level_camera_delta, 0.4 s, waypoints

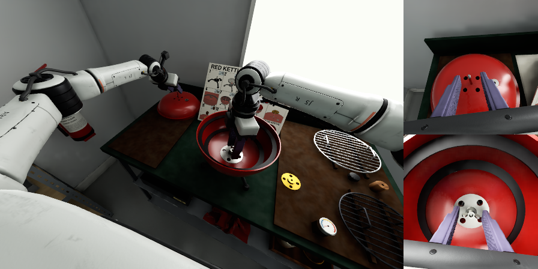R 113 386 300, 0 100 0, 9 0 -100, 48. L -143 369 707, 20 72 66, 95 1 -30, 43. Base. Camera 500, 0 72 70, 100 0 0

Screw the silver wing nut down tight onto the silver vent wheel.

R499500500501446500500 L500500500 B500500500
